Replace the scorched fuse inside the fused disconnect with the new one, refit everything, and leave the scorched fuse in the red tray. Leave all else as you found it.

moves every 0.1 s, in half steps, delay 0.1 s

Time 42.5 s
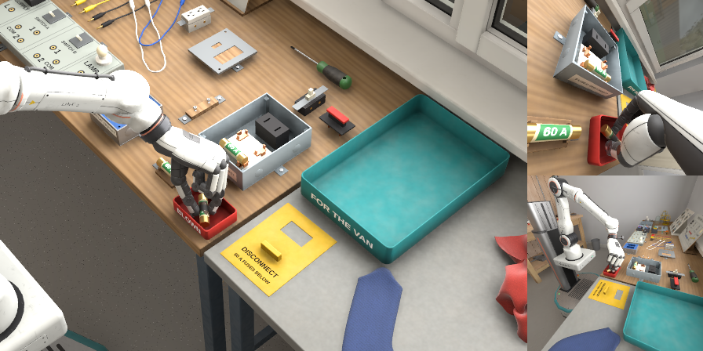C548 R469841530505590458599500510004t521548676i524582678m510564588r486562579l468560572e371727487

R496506501t501508498i497491497
R494510501t502498501i492502500
R497502497t502498500i498502500
Rt501499500i499502500
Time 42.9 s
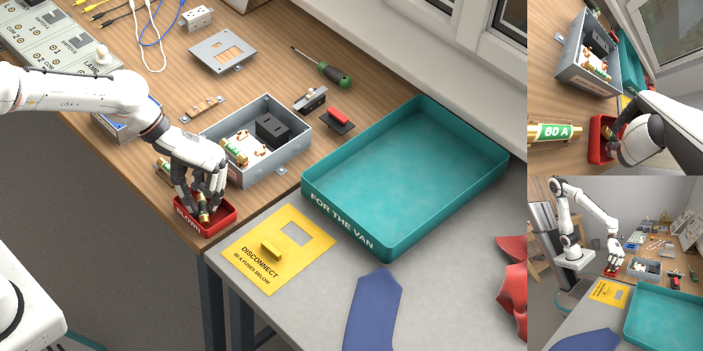C548 R469841530505591458599499511007t520545677i523582678m510564588r486562579l468560572e370727487

R499500498500500500500t500499500i499503500
R499500498t500497500i499504500
Ri499505500
hold
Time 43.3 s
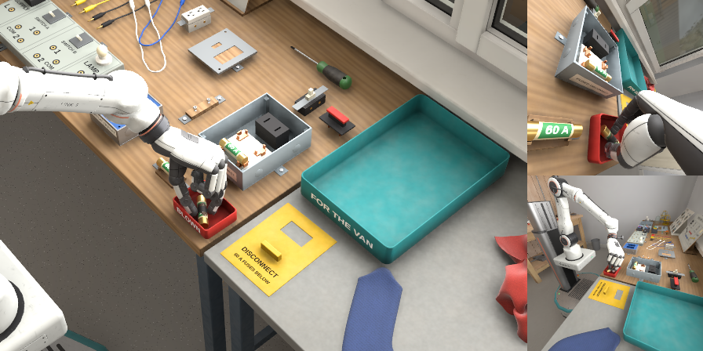C548 R469841530505591458599500510011t520543677i522586678m510564588r486562579l468560572e370727487

R500496498t501500499i500501500
R500480498t502503500m499498517r500495515l502496513
R498464500t502510498i501493498m499498514r500496512l502496511
R495456503500496500500t502518496i502484496m500500507r500498506l501499505
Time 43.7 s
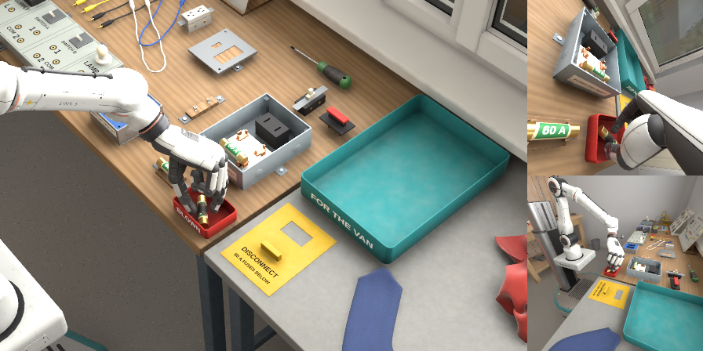C548 R469837530505591458599500510007t522546676i522587677m509561601r486557590l470556581e369727485

R491460510500492500500t500499500i500501500m500501505r500500504l500500503
R481472526500482500500t500505499i501496499m500500501r500500501l500500501
R467490541500474500500t499490503i498510503m500500503r500500503l500500503
R459498550500466500500m500500502r500500502l501500502
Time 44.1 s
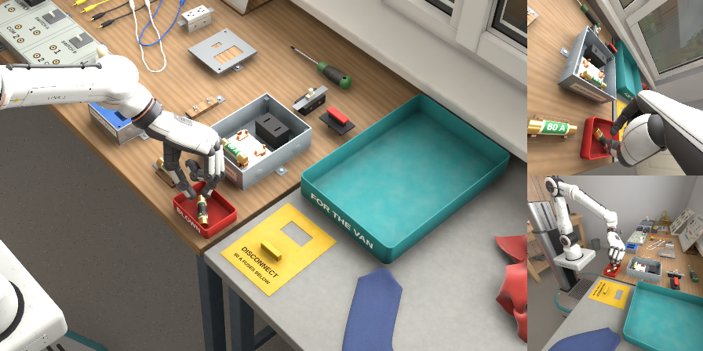C548 R466831534509591459598499520000t522552675i523580676m509562604r486557592l469556583e365726482

R459500552500464502500
R458498556500462502500
R456500553502462500500i500501500
R457500551502464500500
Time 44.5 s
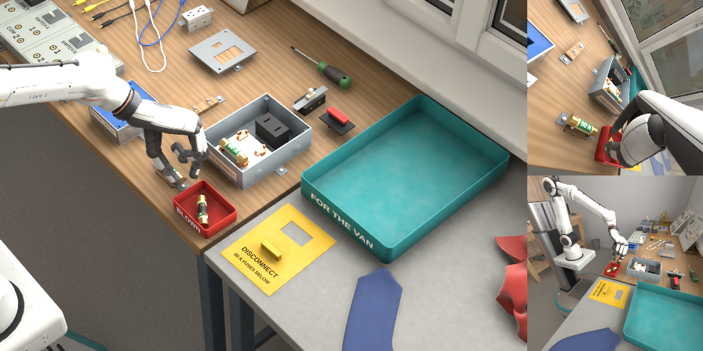C548 R457831546520590461589500546008t521545677i522587678m509562606r486557594l470556585e361726478

R461500548501466502500
R472500538503474503500
R479500526503482503500
R489500512
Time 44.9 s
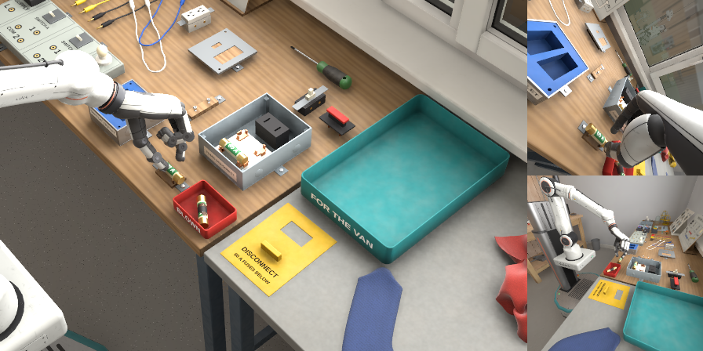C548 R450831556528590467576500565008t521545677i522587678m509562606r486557594l470556585e359726475

hold
hold
R500500498500500500500
hold
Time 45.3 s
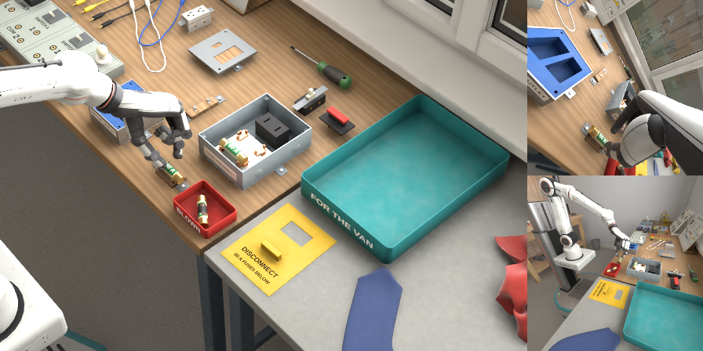C548 R450831557528591468575500566008t521545677i522587678m509562606r486557594l470556585e358726474

hold
R498514500500498500500
R498528500
R500530500
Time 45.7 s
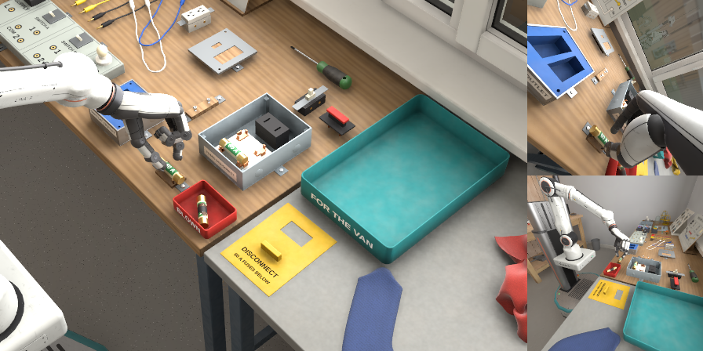C548 R449834557529590468574500567008t521545677i522587678m509562606r486557594l470556585e359726476

R500524500502500500500
R499520498
R500516498
hold
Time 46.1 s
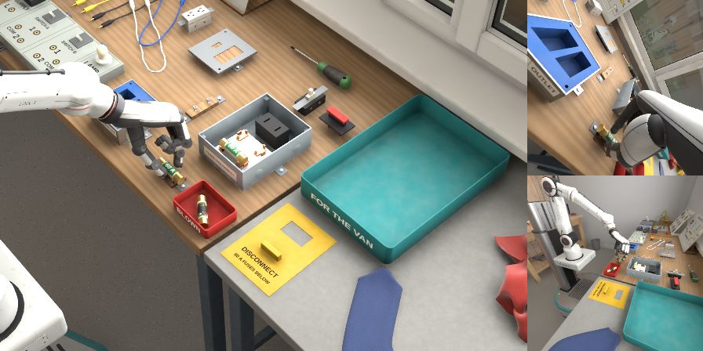C548 R449839557528591469574500567008t521545677i522587678m509562606r486557594l470556585e361726478

R500502500
hold
hold
Rt500503500i500498500
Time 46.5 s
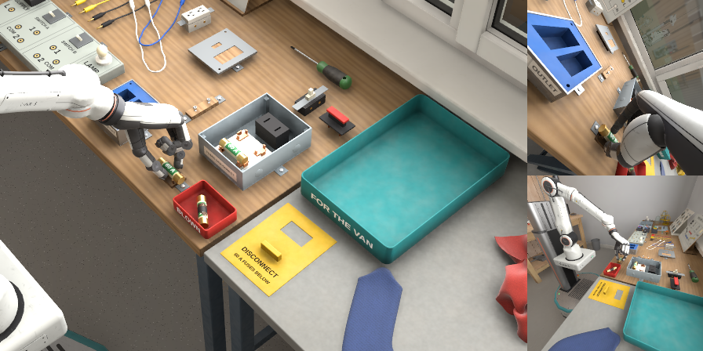C548 R449840557528591469574500567008t521545677i522587678m509562606r486557594l470556585e361726478

Rt500505500i500496500
Rt500505500i500496500
Rt500500499i501495500
Rt500506498i500496499m500500499r500500499l500500499
Rt501515496i502487496m500500496r500500496l500500497
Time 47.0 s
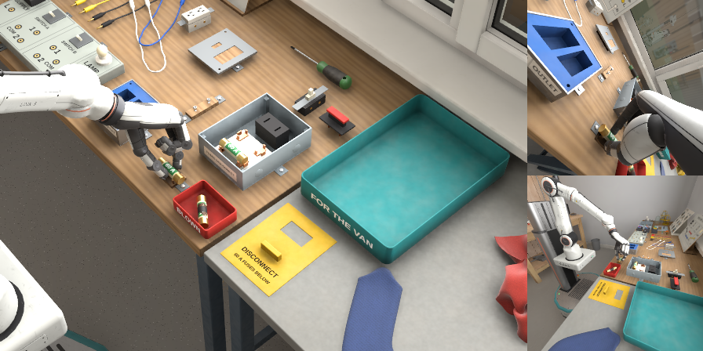C548 R449840557528591469574500567005t521547677i522584679m509562606r486557594l470556585e361726478

Rt502525493i503480492m500499495l501500496
Rt503526491i504477491m500500495r500500496l501501496
R500496498t502526491i504476491m500500495r500500496l501501496
R500482500m500500496r500500496l501501496
